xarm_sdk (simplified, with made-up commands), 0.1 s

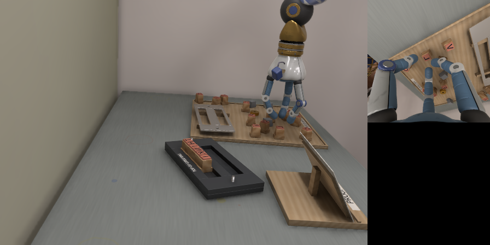R 431 -128 69, 1 1 -100, 50 -86 -1, 25, tips 0 -34 147, 12 7 146, -12 7 147. Base. Camera 694 803 347, -2 -95 -32, -100 0 6
arm.set_servo_cartesian([430.6, -128.1, 69.3, -179.5, -0.7, 30.3])
arm.set_gripper_position(150)
arm.move_thumb(0.0, -33.8, 146.7)
arm.move_index(12.3, 7.0, 146.4)
arm.move_middle(-11.9, 6.9, 146.6)
base.move(0.0, 0.0, 0.0)

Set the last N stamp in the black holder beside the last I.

arm.set_servo_cartesian([388.3, -176.1, 69.1, -179.6, 0.3, 14.0])
arm.set_gripper_position(149)
arm.move_thumb(0.0, -34.6, 146.4)
arm.move_index(12.8, 7.3, 146.6)
arm.move_middle(-12.2, 7.2, 146.4)
base.move(-0.2, 0.0, 0.0)
